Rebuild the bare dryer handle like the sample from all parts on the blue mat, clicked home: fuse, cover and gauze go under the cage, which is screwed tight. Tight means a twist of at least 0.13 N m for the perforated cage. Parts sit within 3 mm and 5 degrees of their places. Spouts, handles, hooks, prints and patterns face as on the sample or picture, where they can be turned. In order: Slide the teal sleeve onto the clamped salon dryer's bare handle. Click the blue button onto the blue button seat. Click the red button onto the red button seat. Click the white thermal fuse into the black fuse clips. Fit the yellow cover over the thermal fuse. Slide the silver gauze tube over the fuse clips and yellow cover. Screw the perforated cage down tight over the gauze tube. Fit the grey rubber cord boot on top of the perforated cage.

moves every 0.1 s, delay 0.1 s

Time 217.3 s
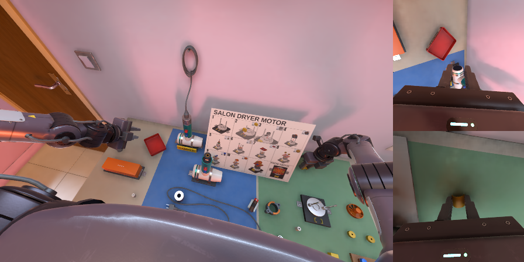C554 R643687326500600500600500499026e602582273 L433634343523579557529438573025e381520270

R500479499503501499500
R497480494504501499500e525512458
R497481495508501499500
R499481498510501499500
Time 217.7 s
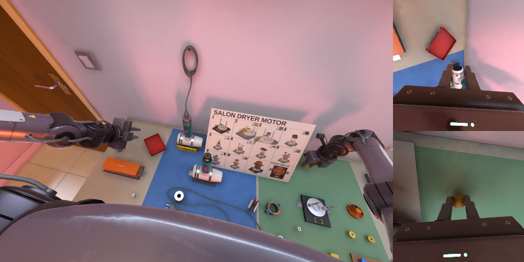C554 R643681326502600504600498498026e610586260 L433634343523579557529438573025e381519270

R498480497512501498500
R496478494515502497500
R496476488517502497500
R495477484517502497500
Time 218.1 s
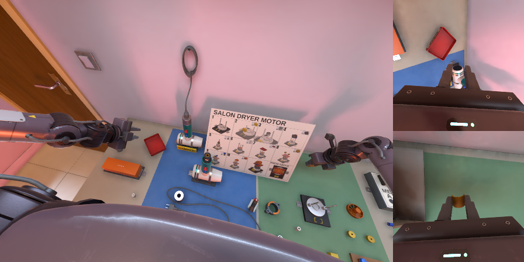C554 R642672324506598521600495495026e619587239 L433634343523579557529438573025e381520270

R494478482517502497500
R494480481518501497500e515457453
R493481480518501497500e516439466
R492482479518501498500
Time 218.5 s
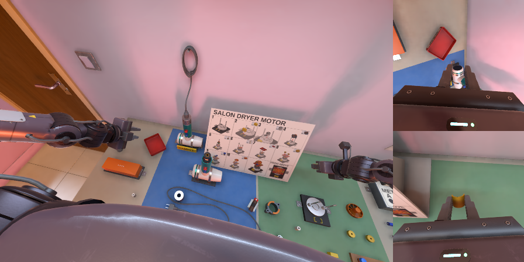C554 R641663317511588546599492490026e626574215 L433634343523579557529438573025e381520271

R490483479518501498500
R490482480518501498500
R492478481518502498500
R494474484518502497500
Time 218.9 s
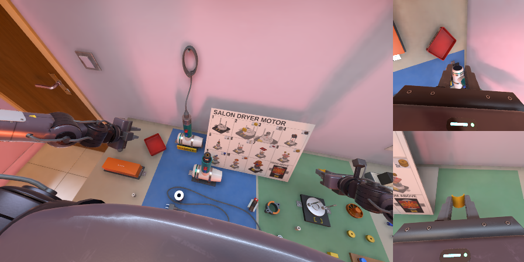C554 R637656308515573567599493486026e630545215 L433634343523579557529438573025e381520271

R497472492518502497500
R499471505519502497500
R501471515519501497500
R502473520518501497500
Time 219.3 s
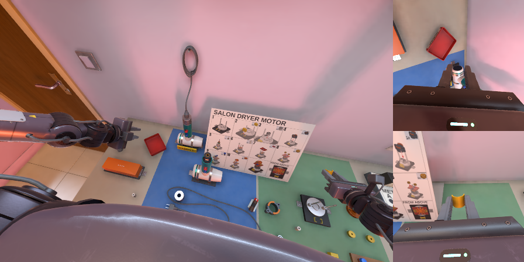C554 R634644306518552583598494482026e630539217 L433634343523579557529438573025e381520271

R502473521518501497500
R500472520518501498500
R499470516518501498500
R498468510518501498500
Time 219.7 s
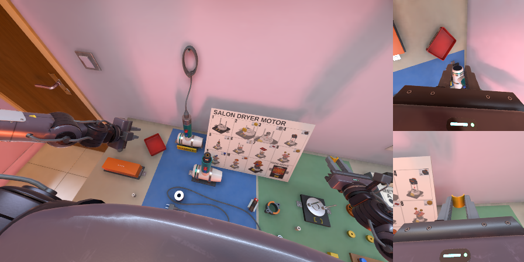C554 R634632315520528594598497480025e630549213 L433634343523579557529438573025e381520271

R497469505517501498500
R496475500514500498500
R497483498509500499500
R499492498504500500500
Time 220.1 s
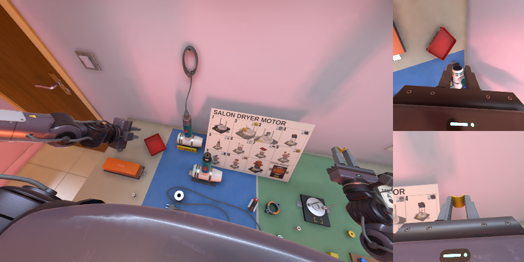C554 R633620318522504598598499478026e630556210 L433634343523579557529438573025e381520271

R499497499
hold
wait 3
R500500500
R500501500
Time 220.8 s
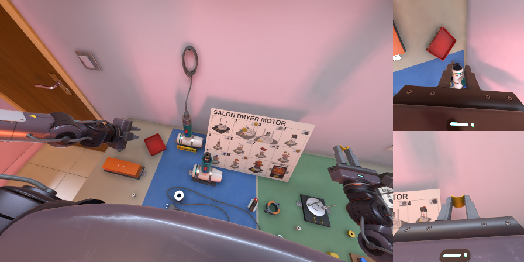C554 R633618318522500598598500478025e630557210 L433634343523579557529438573025e381520271

R500500500
hold
hold
hold
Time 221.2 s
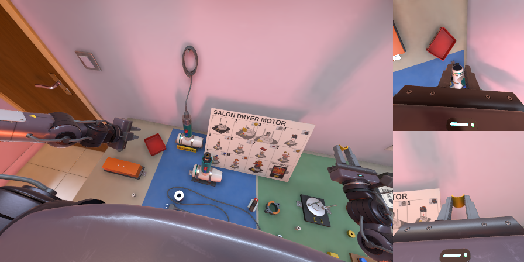C554 R633618318522500598598500478025e629557210 L433634343523579557529438573025e381520271

B499503500
B497509500
B494517500
B491525500
